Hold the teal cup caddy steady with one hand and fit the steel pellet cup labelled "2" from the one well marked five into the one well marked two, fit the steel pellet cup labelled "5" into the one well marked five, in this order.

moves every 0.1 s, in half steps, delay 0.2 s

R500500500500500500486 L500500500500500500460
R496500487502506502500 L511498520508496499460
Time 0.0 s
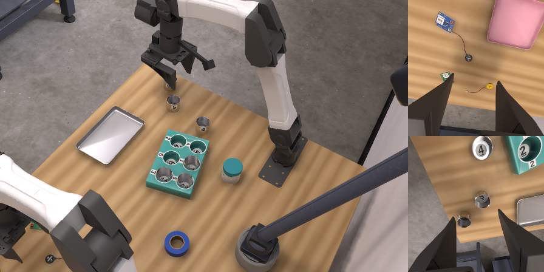C552 R504737484499600498448498415075 L429738358501600502450502414075

R491498466503516507500 L527496548522490499460
R493500438505528509500 L551498580537486495460
R495500410509536509500 L577498608550482491465
R496496388510542512500 L595492627558480488500
R496494376510546512500 L601486636565480487500
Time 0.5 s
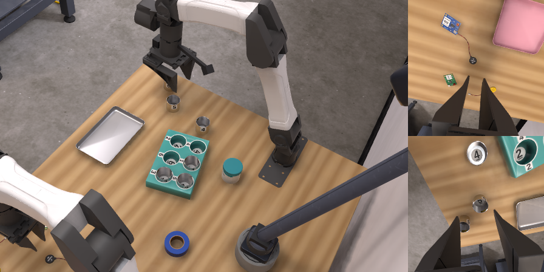C552 R505739477501600497443498418061 L435740363505599509453510412001

R496500372508548511500 L603484638565478483500
R497506370507550509500 L603486640565480481500
R497510368505550507500 L602484644565480481500
R495510366505552509500 L602482644565480481500
R495510366505552509500 L602476644567480482500
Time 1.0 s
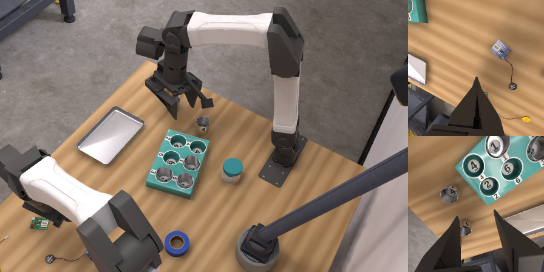C552 R507740451499600499428499430061 L455741383513592538463540416000

R495508366505552509500 L599470642568480480500
R493510370503550510500 L597470636566480479500
R492514374503546510500 L599476626564482479500
R498528393503536507500 L590502602547486483500
R502548417504524499500 L574538572524488487500
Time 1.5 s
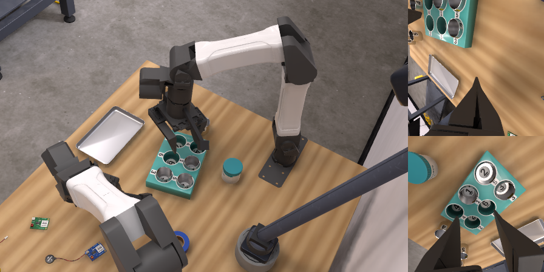C552 R508743425499600500416499446061 L476744403519575563476566429000

R502552448505516495500 L545544549509490491500
R498546473 L517536533
L499532520
R492526499504506499500
hold
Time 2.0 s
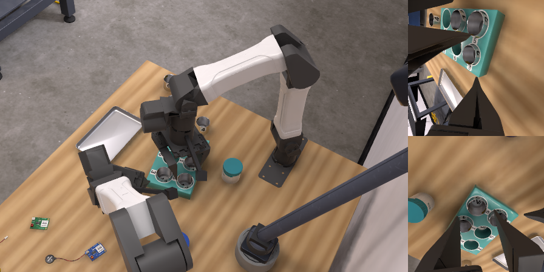C552 R510748414502600501412502452061 L487749411522568570482573434000

L496518501
hold
hold
R494524501500498500500 L501520508500498502500
R490538499494492499500 L506520527506498503500
R492552499492492499500 L513528536510500503500
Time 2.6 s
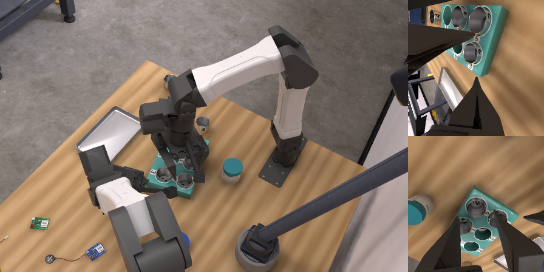C552 R509748413502600500412502453061 L487749412521567571482574435000

R496562499492492497500 L517540539510500501500
R500558500 L514548528506500501500
R500546498494496497500 L508550513500498500500
R499532496 L503554494492496499500
R499524496 L501560476484496500500
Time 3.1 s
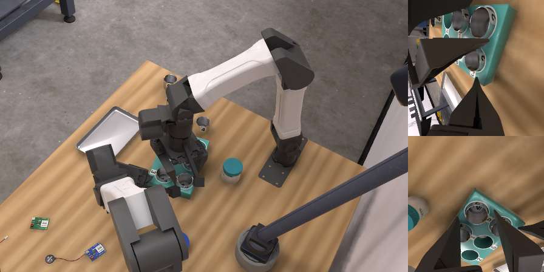C552 R510755414503600499413502451061 L489753416523564573480577439000

R499520496496498497500 L504576458472496500500
L505594440462496498500
L506602432458496498500
hold
hold
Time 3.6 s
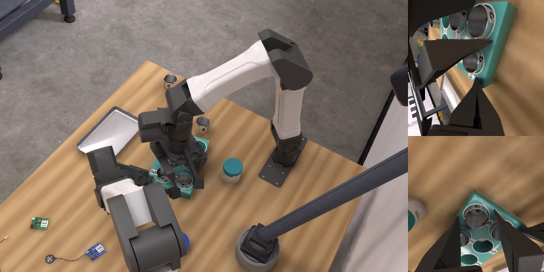C552 R509756414503600499413502450061 L489754417522564574480577439000

R500514498496498497470
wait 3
R504504499
R512468500
R518430501497498495490
R518398505496494497500
R510380518496492501500
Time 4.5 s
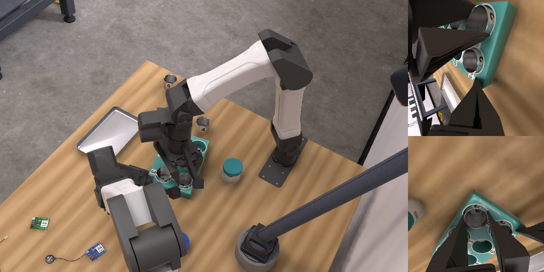C552 R509756414503600498413502450039 L489754417522564574480577439000

R502392555495490505500
R497426592495490503500
R496470621497492495500
R494500624496492489500
R492506610495492491500
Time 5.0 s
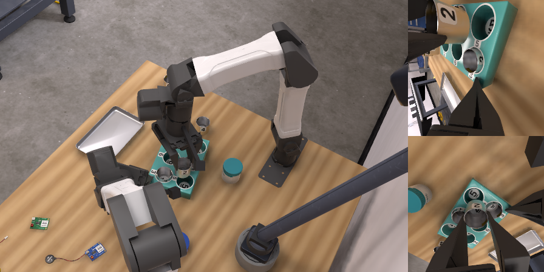C552 R507742422500600498413499450039 L489754417522564574480577440000

R486514593
R488528571494492497500
R486540555496494501500
R487542532
R489542517495496503500
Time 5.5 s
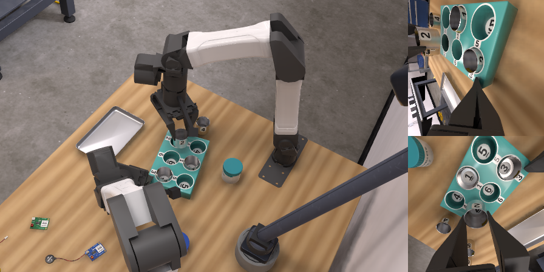C552 R506744442504600497413503451039 L489754417522564574480577440000

R495538505
hold
hold
hold
hold
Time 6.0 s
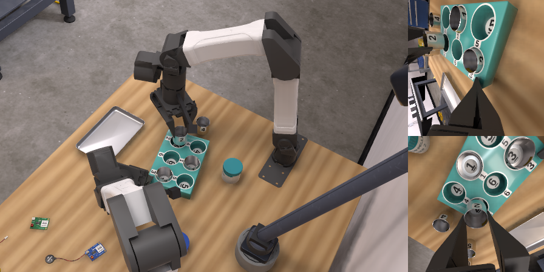C552 R505748446503600497413501451039 L489754417522564574480577440000

hold
R496516497
R496518499496500501500
R494522499
R496524499
R496526499
R496528499496498501500
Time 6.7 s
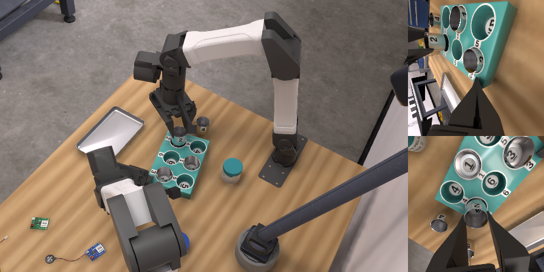C552 R504749446502600497413501451039 L489754417522564574480577440000

R494530497
R494534497495498503500
R494540497
R496546497494500501500
R498546498494500499500
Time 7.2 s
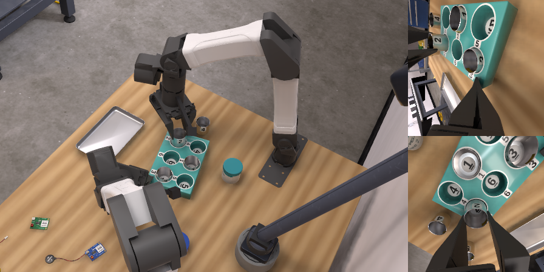C552 R504751446501600497413500451039 L489754417522564574480577440000

R498544498494500497500
R500538502499500496500
R499532506503500494500
R501526506505500495500
hold
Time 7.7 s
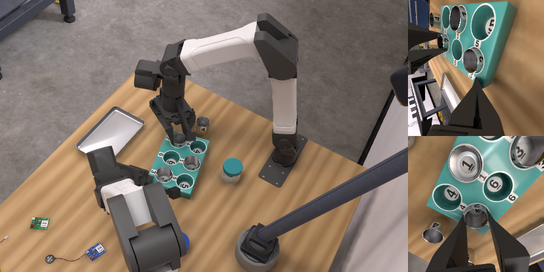C552 R504757446502600497413500451039 L489754417522564574480577440000

hold
R500500500500500500500
hold
hold
hold
R500500500
hold
hold
hold
R500500500500500500522
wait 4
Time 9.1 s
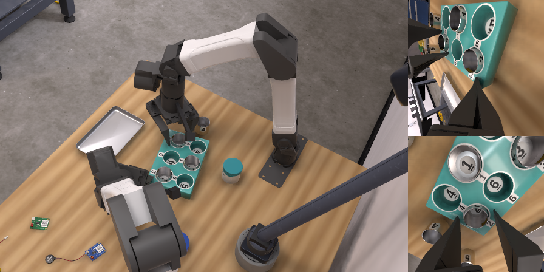C552 R504757446502600497413501451061 L489754417522564574480577440000

R504482503504500499500
R512454504
R514428514504498499500
R512404528504494501500
R504412557504490501500
R503444591503488496500
R503478618501490490500
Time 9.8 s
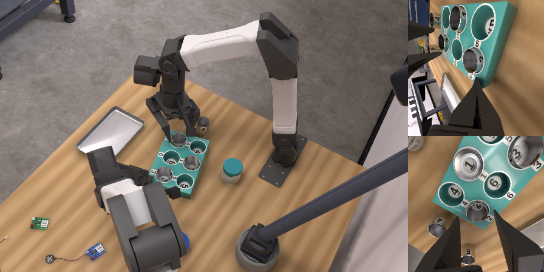C552 R504749448502600497413501450061 L489754417522564574480577440000

R505502632
R502516636
R499514631499490490500
R491512620503492496500
R481518602506496503500
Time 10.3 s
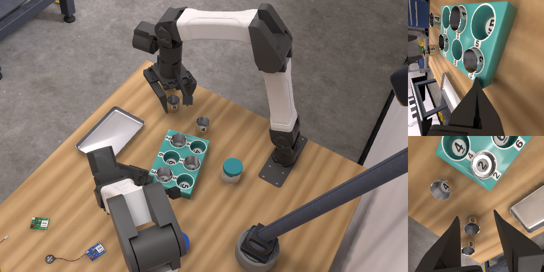C552 R502746470503600497413502451061 L489754417522563574480577440000

R483522574506496503500
R489520545
hold
hold
hold
